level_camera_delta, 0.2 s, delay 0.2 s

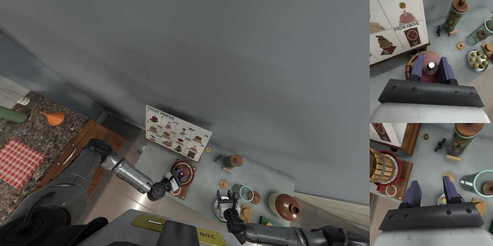R 216 781 -121, -1 76 64, 100 0 2, 50. L -17 770 -16, 69 57 44, 54 0 -84, 33. Base. Head 11 69. Camera 1022, 0 93 36, 100 0 0

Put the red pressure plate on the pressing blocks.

R500500500 L499501501500500500514 B500500500
